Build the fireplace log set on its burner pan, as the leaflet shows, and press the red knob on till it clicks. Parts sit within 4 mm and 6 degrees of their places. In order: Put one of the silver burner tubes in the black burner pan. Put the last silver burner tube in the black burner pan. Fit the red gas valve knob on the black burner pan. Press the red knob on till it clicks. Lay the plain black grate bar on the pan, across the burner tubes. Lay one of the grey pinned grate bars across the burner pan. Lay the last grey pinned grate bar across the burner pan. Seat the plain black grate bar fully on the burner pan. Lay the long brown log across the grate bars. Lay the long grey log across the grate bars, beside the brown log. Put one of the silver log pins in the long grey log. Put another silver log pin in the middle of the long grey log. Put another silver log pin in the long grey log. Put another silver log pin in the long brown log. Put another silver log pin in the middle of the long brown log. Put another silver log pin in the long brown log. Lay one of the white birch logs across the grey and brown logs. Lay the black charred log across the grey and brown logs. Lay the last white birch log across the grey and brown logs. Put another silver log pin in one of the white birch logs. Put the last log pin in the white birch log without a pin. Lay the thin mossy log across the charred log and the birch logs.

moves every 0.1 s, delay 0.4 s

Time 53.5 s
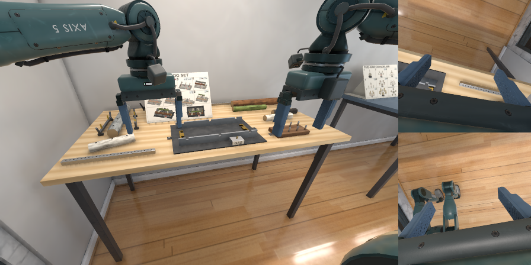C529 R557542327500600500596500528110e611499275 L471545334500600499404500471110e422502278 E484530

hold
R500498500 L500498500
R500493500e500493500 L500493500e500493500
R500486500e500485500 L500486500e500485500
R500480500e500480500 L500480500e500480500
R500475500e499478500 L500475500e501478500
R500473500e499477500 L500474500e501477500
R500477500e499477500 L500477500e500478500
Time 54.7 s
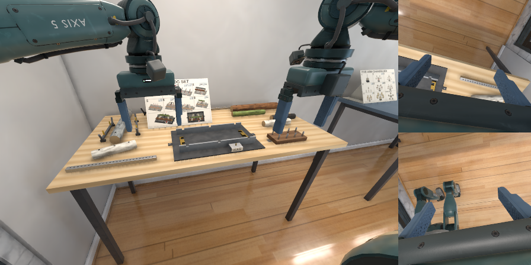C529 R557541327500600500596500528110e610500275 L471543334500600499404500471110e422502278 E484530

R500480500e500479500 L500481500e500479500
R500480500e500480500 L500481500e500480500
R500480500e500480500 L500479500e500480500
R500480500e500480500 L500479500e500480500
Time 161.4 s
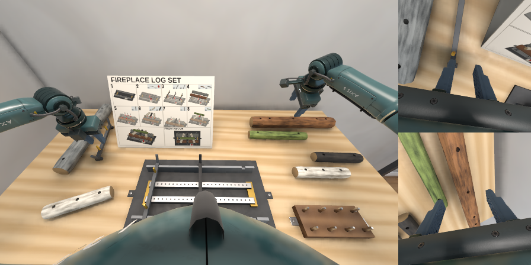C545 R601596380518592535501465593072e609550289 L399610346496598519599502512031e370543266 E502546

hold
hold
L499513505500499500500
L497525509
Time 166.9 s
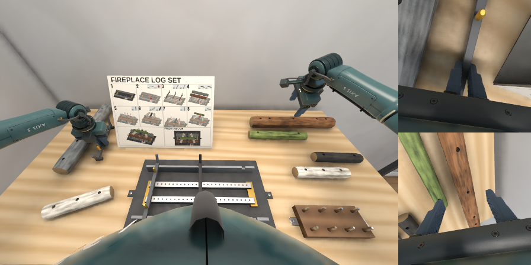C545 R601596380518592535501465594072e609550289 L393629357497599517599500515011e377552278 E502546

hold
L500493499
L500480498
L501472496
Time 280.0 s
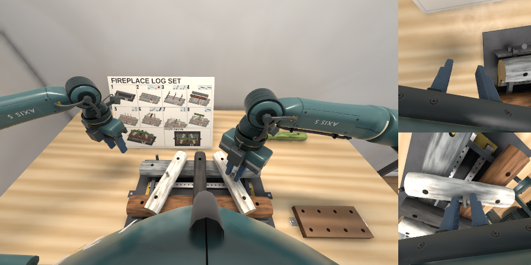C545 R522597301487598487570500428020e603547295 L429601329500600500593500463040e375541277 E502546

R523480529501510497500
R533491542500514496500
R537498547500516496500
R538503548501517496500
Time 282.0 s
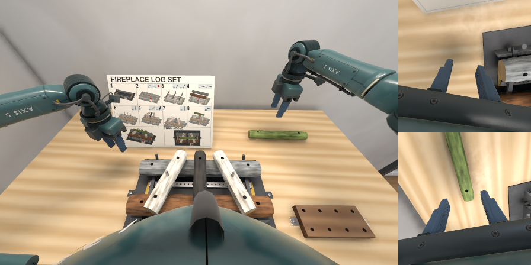C545 R576593369500600499495499400054e599539298 L429600329500600500593500463040e375540277 E502546

R505537500
R505539500
R505541501
R504540501501499500500
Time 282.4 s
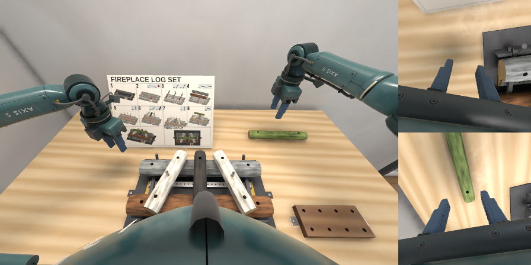C545 R576597370500600500495500400054e599540298 L429600329500600500593500463040e376540277 E502546

R503537501
R502533500
R501528500
R501522500
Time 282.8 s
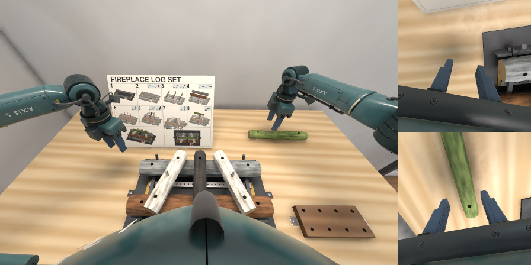C545 R579613370500600500495500400054e598547298 L429600329500600500593500463040e375540277 E502546

R500512500
R500504500
hold
R500500500500500500460
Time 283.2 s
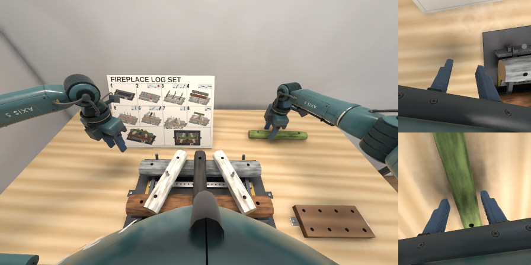C545 R579627369500600501496501400054e596554298 L429600329500600500593500463040e375540277 E502546

R500500500500500500460
R500500500500500500460
R500500500500500500460
R500500501500500500462
hold
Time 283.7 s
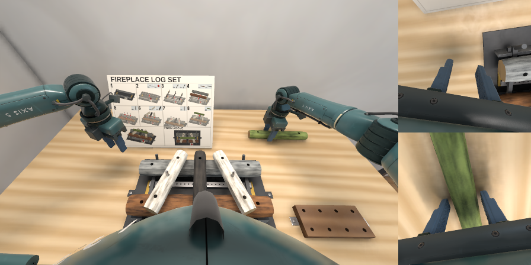C545 R579629369500600501496501400049e595555298 L429600329500600500593500463040e375540277 E502546

hold
R500500500
hold
hold
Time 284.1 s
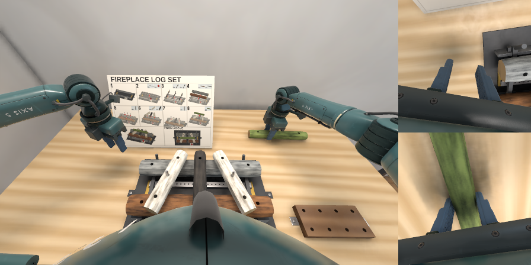C545 R579629370500600501496501400037e595555298 L429600329500600500593500463040e375540277 E502546

R500486500
R499471499
R495457496
R490453492
R482454486
R474459480
R467466474
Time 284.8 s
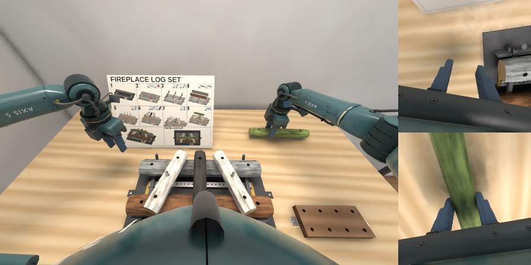C545 R579623370500600501496501400037e597553298 L429600329500600500593500463040e375540277 E502546

R461472471499499500500
R458479468
R455483466
R453486465
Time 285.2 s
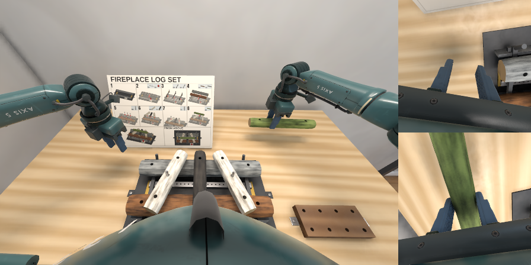C545 R572604364500600501496501400037e603545295 L429600329500600500593500463040e375540277 E502546

R452487465
R452488465
R453488465
R452488465499499500500e479492514
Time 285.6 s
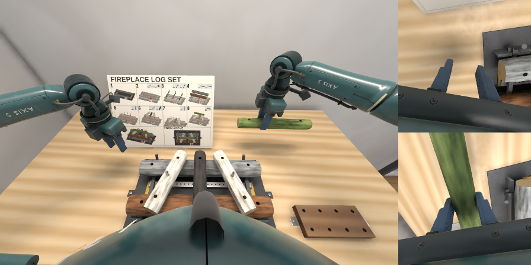C545 R554594351500600501497501400037e604541294 L429600329500600500593500463040e375540277 E502546

R452488465
R453488465500499500500
R454488465
R453488465
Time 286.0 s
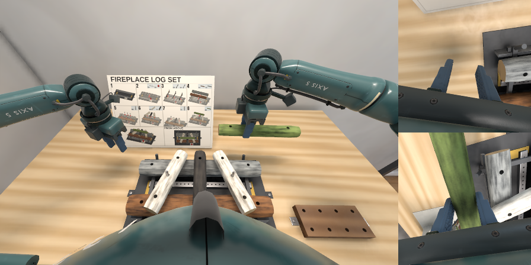C545 R534589336500600501496501400037e599540298 L429600329500600500593500463040e375540277 E502546

R453489465
R454492465500499500500
R456496467
R466502475
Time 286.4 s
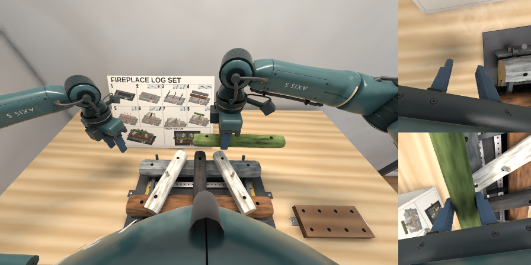C545 R514584321499600501498501400037e587537305 L429600329500600500593500463040e375541277 E502546

R478507484
R490506493
hold
hold
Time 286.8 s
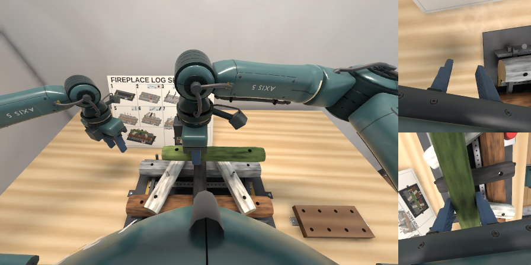C545 R494581306499600501498501400037e569535310 L429600329499600500593500463040e375541277 E502546

hold
R500509500
R500518500499499500500
R500519500
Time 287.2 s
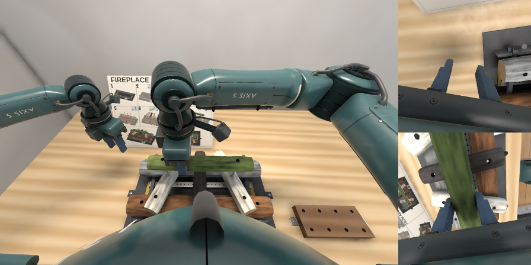C545 R488583302499600500498500400037e563536311 L429600329500600500593500463040e375540277 E502546

R501513501500500500500
R500507500
hold
hold
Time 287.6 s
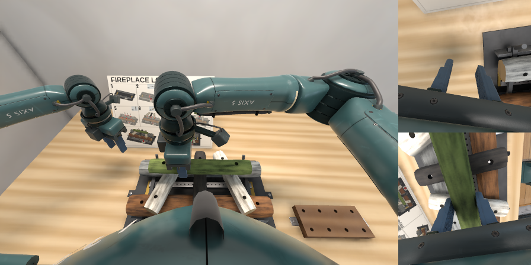C545 R488588302499600499499499400037e563538311 L429600329500600500593500463040e375540277 E502546

hold
R500504500
R500509500
R500511500
R500509500
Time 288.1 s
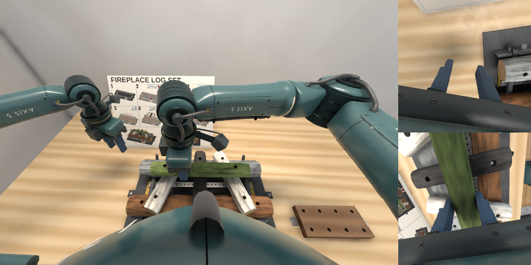C545 R488591302499600500499500400037e563540311 L429600329500600500593500463040e375540277 E502546

R500505500500500501500
hold
hold
R500501500500500501512
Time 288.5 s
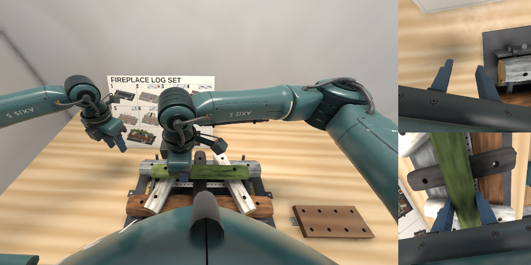C545 R488594302499600500499500400037e563541311 L429600329500600500593500463040e375540277 E502546

hold
hold
hold
R500497499
R500484499
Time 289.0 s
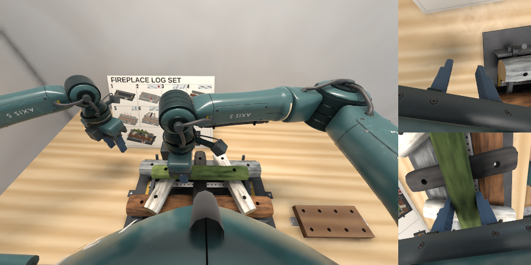C545 R488595302498600500499500400038e564542310 L429600329500600500593500463040e375540277 E502546

R503471500500500500491
R518466500
R537469499
R551475499
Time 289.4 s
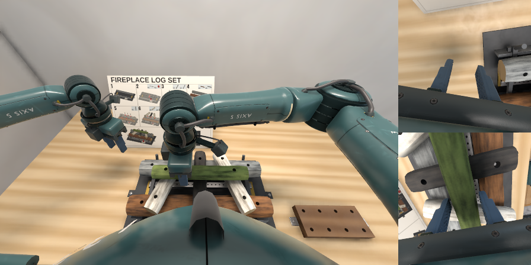C545 R488595302498600500499500400049e564542310 L429600329500600500593500463040e375540277 E502546

R557481499
R560485499499500499500
R562486499
R562487499
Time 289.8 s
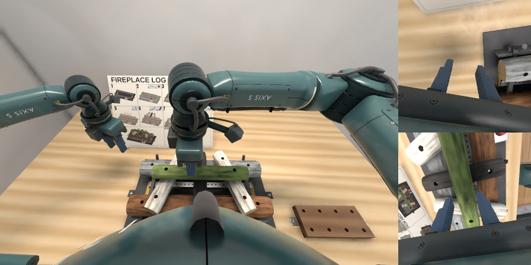C545 R496582302498600500499500400040e572536309 L430600329500600500593500463040e376541277 E502546

R560488499
R548491498
R534494499
R518497500
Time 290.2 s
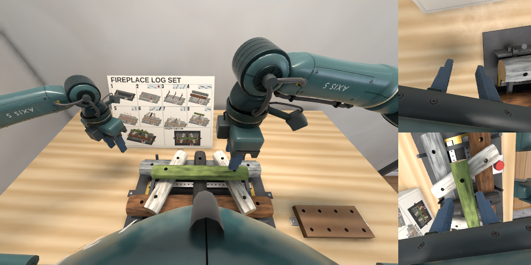C545 R521575301498600500499500400040e596534300 L429600329500600500593500463040e375540277 E502546

hold
hold
hold
hold
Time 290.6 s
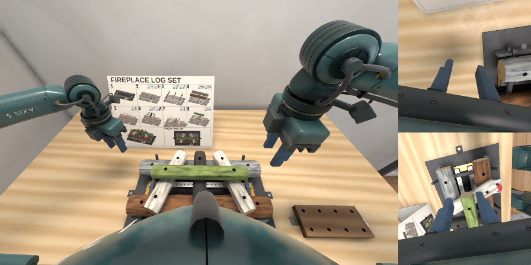C545 R542570301498600500499500400040e614534286 L429600329500600500593500463040e375541277 E502546

hold
hold
hold
hold
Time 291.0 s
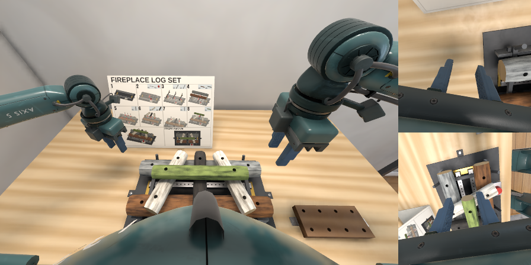C545 R543570301498600500499500400040e615534284 L429600329500600500593500463040e375541277 E502546

hold
hold
hold
hold
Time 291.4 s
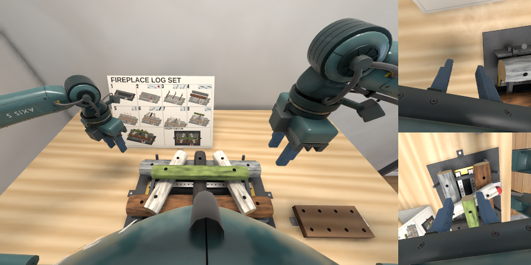C545 R543570301498600500499499400040e615534285 L429600329500600500593500463040e375540277 E502546

hold
hold
hold
hold
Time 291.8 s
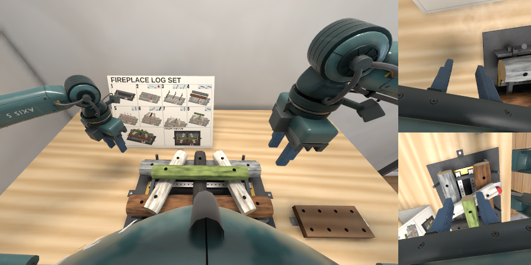C545 R543570301498600500499500400040e615534285 L429600329500600500593500463040e375540277 E502546

done
